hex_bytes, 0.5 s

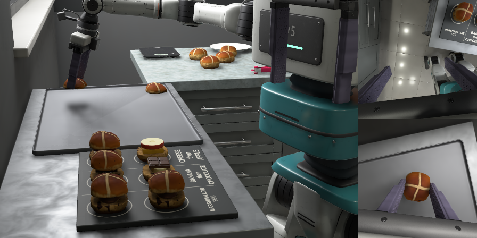R -331 396 1636, -28 96 5, 19 0 98, 57. L 194 193 779, 0 100 0, -48 0 88, 128. Base. Camera 465, 0 30 95, 100 0 0

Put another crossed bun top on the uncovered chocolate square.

53B3B86A091F7E54518E4800800800800800800000800800800
